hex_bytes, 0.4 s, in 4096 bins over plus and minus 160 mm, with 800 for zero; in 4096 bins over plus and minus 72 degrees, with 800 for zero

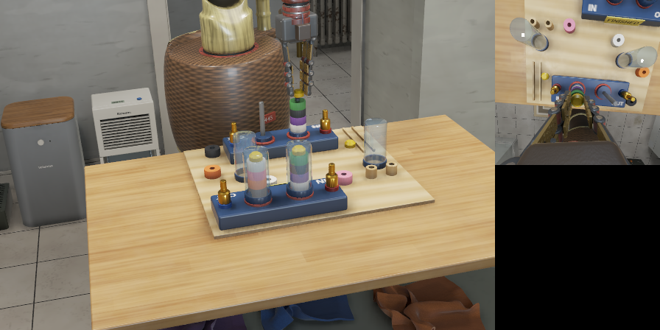R 91 590 1647, 0 100 -1, -94 0 -35, 26. Base. Camera 769, -2 44 90, 100 6 0

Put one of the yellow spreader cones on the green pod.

7C07FB891800800800D43800800800
